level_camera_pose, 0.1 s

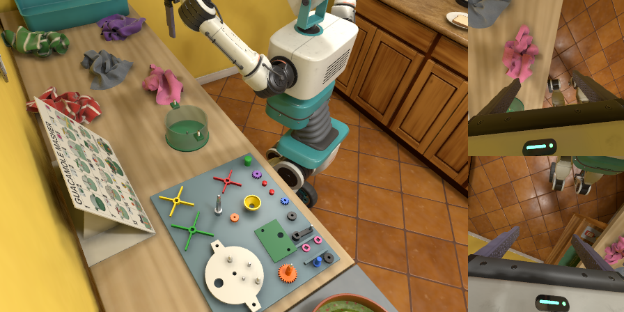R 193 571 1465, 0 100 -1, -64 0 -77, 128. L -149 656 1220, 0 100 0, 64 0 77, 128. Base. Camera 893, 4 75 66, 100 -6 0
R548643616500600499436500423128 L463664555500600500564500577128 B500500500

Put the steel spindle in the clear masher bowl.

R549642616500600500436500423128 L463663555500600500564500577128 B499500505
